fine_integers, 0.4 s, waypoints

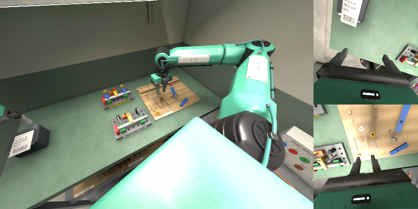R 471 -383 1019, 0 0 -100, -19 -98 0, 32. L 566 237 1093, 0 0 -100, 0 -100 0, 110. Base. Head -40 48. Camera 115 -51 1444, 51 -43 -75, -64 -77 0
47118,-38319,101861,-31230,3070,18,3207,56605,23742,109303,31415,4,-30,11000,0,0,0,-6949,8429

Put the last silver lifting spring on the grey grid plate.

46364,-48728,100318,-31287,3092,13,3207,56617,23743,109334,31410,4,-20,11000,-3,5,2,-6942,8426
